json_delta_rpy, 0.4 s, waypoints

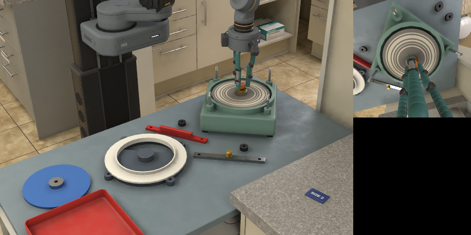R 516 229 135, -1 0 -100, -47 88 0, 30. Base. Camera 1741 -803 993, -72 45 -53, 55 84 -3

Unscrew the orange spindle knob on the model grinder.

{"arm": {"position": {"x": 0.0, "y": -0.2, "z": -0.4}, "rotation": {"roll": 0.1, "pitch": -0.3, "yaw": 1.1}, "grip": 0.19}}
